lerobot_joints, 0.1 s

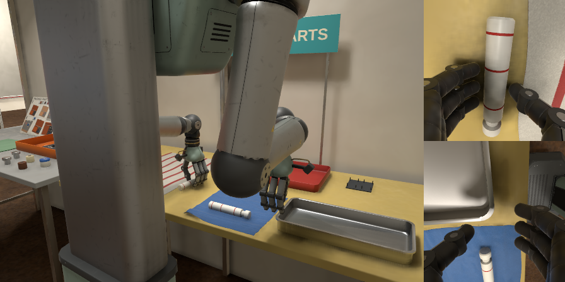R joints -17 -5 -4 115 -41 -100 -138, 338 -137 897, 0 -1 -100, -100 -3 0, 48, tips 0 -33 145, 23 32 147, 0 32 147, -23 32 147. L joints 8 2 10 78 -20 -87 -88, 496 294 822, -1 0 -100, 12 99 -1, 34, tips 0 27 145, 23 -26 147, 0 -25 147, -23 -25 147. Torso joints 935. Base. Camera -428 -439 1281, 80 55 -24, 56 -83 -2
{"right_j1.pos": -17.2, "right_j2.pos": -5.1, "right_j3.pos": -4.4, "right_j4.pos": 114.6, "right_j5.pos": -41.2, "right_j6.pos": -100.0, "right_j7.pos": -138.4, "right_grip.pos": 38, "right_thumb_x.pos": 0.0, "right_thumb_y.pos": -33.4, "right_thumb_z.pos": 144.8, "right_index_x.pos": 23.0, "right_index_y.pos": 32.2, "right_index_z.pos": 147.1, "right_middle_x.pos": 0.0, "right_middle_y.pos": 32.2, "right_middle_z.pos": 146.9, "right_ring_x.pos": -23.0, "right_ring_y.pos": 31.9, "right_ring_z.pos": 146.7, "left_j1.pos": 7.7, "left_j2.pos": 2.4, "left_j3.pos": 10.1, "left_j4.pos": 78.3, "left_j5.pos": -19.8, "left_j6.pos": -86.8, "left_j7.pos": -87.6, "left_grip.pos": 27, "left_thumb_x.pos": 0.0, "left_thumb_y.pos": 26.7, "left_thumb_z.pos": 145.2, "left_index_x.pos": 23.0, "left_index_y.pos": -25.7, "left_index_z.pos": 146.9, "left_middle_x.pos": 0.0, "left_middle_y.pos": -25.2, "left_middle_z.pos": 146.8, "left_ring_x.pos": -23.0, "left_ring_y.pos": -25.2, "left_ring_z.pos": 146.6, "t1.pos": 935.1, "forward.pos": 0.0, "left.pos": 0.0, "turn_left.pos": 0.0}

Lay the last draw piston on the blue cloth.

{"right_j1.pos": -17.2, "right_j2.pos": -5.1, "right_j3.pos": -4.4, "right_j4.pos": 114.6, "right_j5.pos": -41.2, "right_j6.pos": -100.0, "right_j7.pos": -138.4, "right_grip.pos": 38, "right_thumb_x.pos": 0.0, "right_thumb_y.pos": -33.3, "right_thumb_z.pos": 144.7, "right_index_x.pos": 23.0, "right_index_y.pos": 32.3, "right_index_z.pos": 147.0, "right_middle_x.pos": 0.0, "right_middle_y.pos": 32.3, "right_middle_z.pos": 146.9, "right_ring_x.pos": -23.0, "right_ring_y.pos": 31.7, "right_ring_z.pos": 146.6, "left_j1.pos": 7.6, "left_j2.pos": 2.4, "left_j3.pos": 10.2, "left_j4.pos": 78.4, "left_j5.pos": -19.8, "left_j6.pos": -86.8, "left_j7.pos": -87.6, "left_grip.pos": 26, "left_thumb_x.pos": 0.0, "left_thumb_y.pos": 24.7, "left_thumb_z.pos": 145.2, "left_index_x.pos": 23.0, "left_index_y.pos": -23.7, "left_index_z.pos": 146.8, "left_middle_x.pos": 0.0, "left_middle_y.pos": -23.2, "left_middle_z.pos": 146.7, "left_ring_x.pos": -23.0, "left_ring_y.pos": -23.2, "left_ring_z.pos": 146.6, "t1.pos": 935.1, "forward.pos": -0.1, "left.pos": 0.0, "turn_left.pos": 0.0}
